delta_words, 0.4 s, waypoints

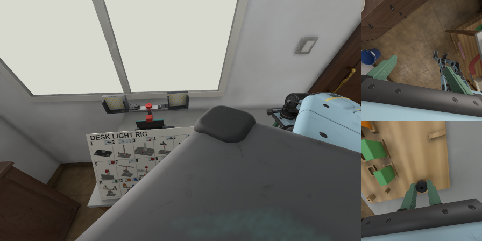R 518 534 477, -1 100 1, -5 -1 100, 24. L -559 225 -229, 0 100 0, 66 0 75, 110. Base. Head -49 43. Camera 1440, 0 68 73, 100 0 0

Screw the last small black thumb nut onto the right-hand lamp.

R up 4 tipaway 0 close 24 L right 0 B500500500 E500500
